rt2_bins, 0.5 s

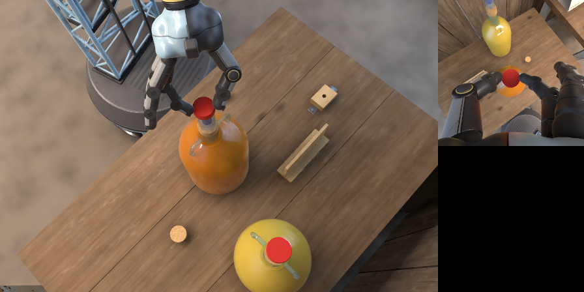R 580 -360 1101, 36 -45 -81, -78 -63 0, 34, tips 0 -30 176, 30 94 176, 0 27 178, -30 101 174. Camera 801 -588 1758, -22 24 -94, 87 50 -7

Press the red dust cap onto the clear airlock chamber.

0 128 127 115 128 128 128 223 128 128 128 128 128 128 128 128 128 128 127 128
